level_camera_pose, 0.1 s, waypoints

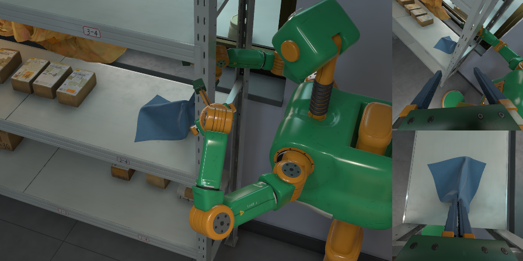R -24 1166 1355, -38 91 15, 37 0 93, 3. L 28 891 975, -5 66 75, 86 -36 38, 80. Camera 2138, 0 69 72, 100 1 0
R494791589462591515537500593003 L507723494495566575586464538080

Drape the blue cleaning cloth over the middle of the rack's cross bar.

R494791589462591516537499593000 L507723494495566575586465538080
